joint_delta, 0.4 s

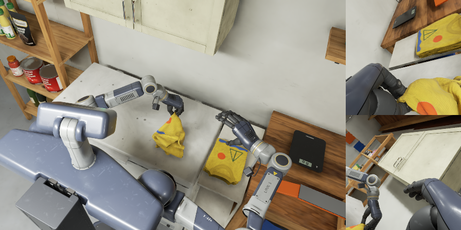R joints 93 98 -87 83 4 75 94, 430 -321 382, 33 69 -64, 27 58 77, 96, tips 15 -12 123, 21 106 124, 4 107 125, -13 107 122, -28 104 102. L joints 12 70 -62 70 70 -67 -14, 575 -61 162, 3 -8 -100, -48 87 -9, 0, tips 15 -37 125, 24 -52 126, 5 -52 126, -12 -48 122, -28 -49 109. Torso joints 600. Base. Camera -224 -374 1211, 59 24 -77, 44 -90 5

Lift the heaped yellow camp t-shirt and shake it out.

R500501501500501500501500t500500500m500500500r500500499 L540536524592487485602500t504466484i495520491m500510495r500500500l500500500 T499 B500500500
